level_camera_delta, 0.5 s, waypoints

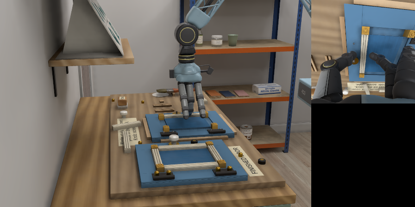R 115 435 1339, 3 100 -3, 14 -4 -99, 36, tips 0 -31 176, 30 114 166, 0 28 178, -30 114 165. Base. Camera 507, 0 30 95, 100 1 0

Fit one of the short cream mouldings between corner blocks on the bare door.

R527462588502557501498t500501500i500510492m500499500r500510493 B500500500
